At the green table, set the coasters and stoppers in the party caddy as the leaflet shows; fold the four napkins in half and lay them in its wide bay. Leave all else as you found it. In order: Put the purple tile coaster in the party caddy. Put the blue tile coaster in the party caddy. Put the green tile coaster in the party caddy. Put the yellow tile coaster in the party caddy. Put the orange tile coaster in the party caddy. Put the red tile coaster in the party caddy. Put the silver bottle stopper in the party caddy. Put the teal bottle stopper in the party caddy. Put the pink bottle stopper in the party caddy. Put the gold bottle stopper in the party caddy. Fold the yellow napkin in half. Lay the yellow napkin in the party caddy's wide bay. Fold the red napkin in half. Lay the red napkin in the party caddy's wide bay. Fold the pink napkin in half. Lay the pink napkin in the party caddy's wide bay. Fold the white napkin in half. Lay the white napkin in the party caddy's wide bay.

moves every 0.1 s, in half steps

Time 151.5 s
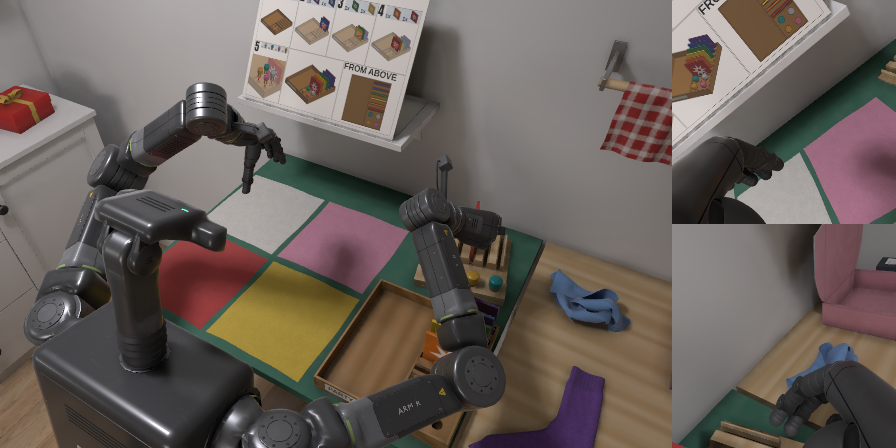C543 R571696460520574564595500470027t515526624i524568625m507568625r490540566l478539559e546695366 L458664468500600500448500414096t515512623i521394624m504394625r487393622l472396602e383661466

R499502511
hold
hold
hold
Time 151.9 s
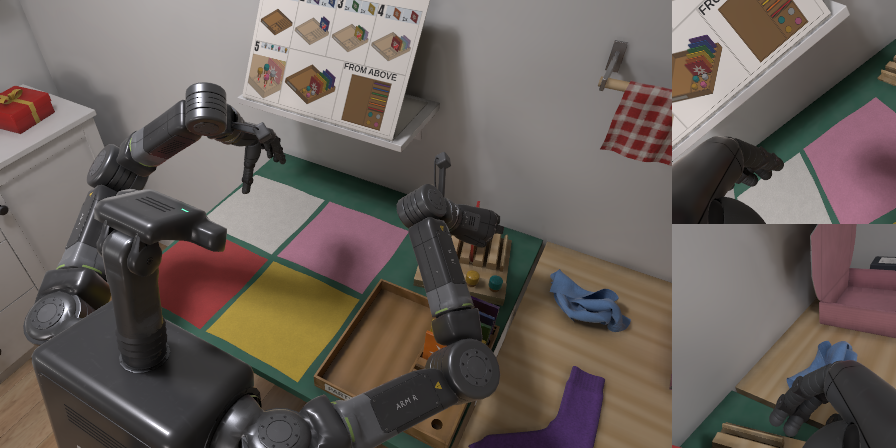C543 R571697461522574564595500467028t515526624i524568625m507568625r490540566l478539559e544695368 L458664468500600500448500414096t515512623i521394624m504394625r487393622l472396602e383661466

hold
hold
hold
R499498497
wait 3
R501502503
R501508507
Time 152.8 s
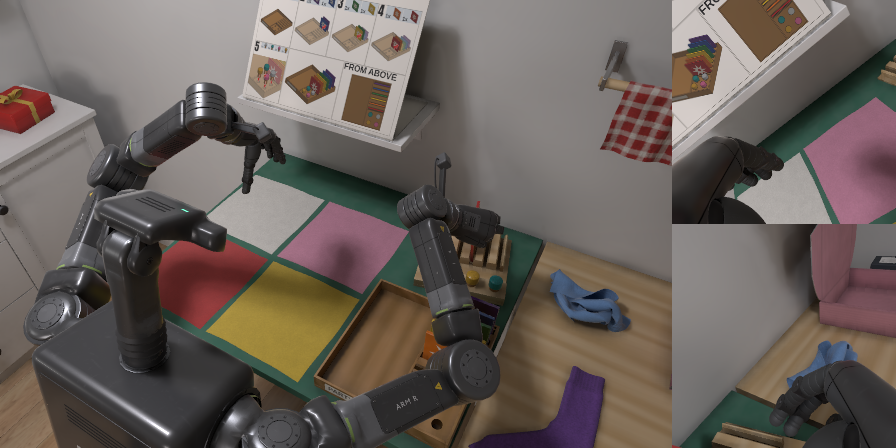C543 R571697461522574564595500467028t515526624i524568625m507568625r490540566l478539559e544695368 L458664468500600500448500414096t515512623i521394624m504394625r487393622l472396602e383661466

R504518515
R505526522
R506530525
R508530526
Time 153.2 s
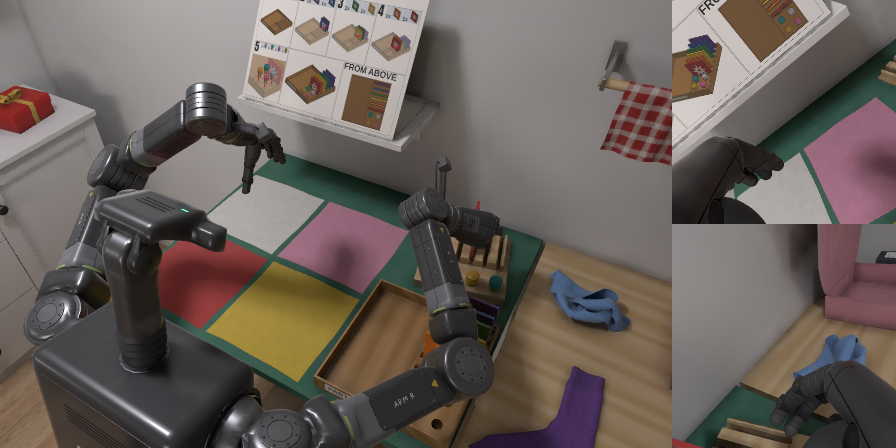C543 R572702466521574564595501467028t515526624i524568625m507568625r490540566l478539559e543697370 L458664468500600500448500414096t515512623i521394624m504394625r487393622l472396602e383661466

R508528526
R506528525498500499500
R505522518
R502516514
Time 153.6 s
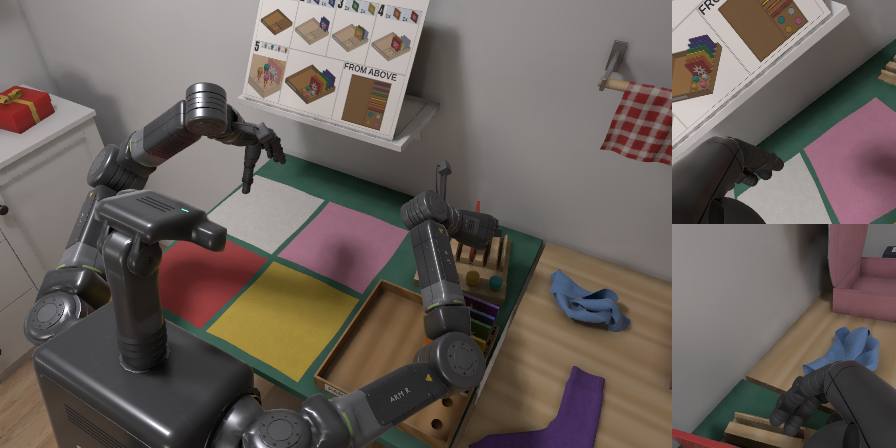C543 R574709471522575563595500468028t515526624i524568625m507568625r490540566l478539559e540698374 L458664468500600500448500414096t515512623i521394624m504394625r487393622l472396602e383661466

R502512510
R502510510
R502508510
R502510510
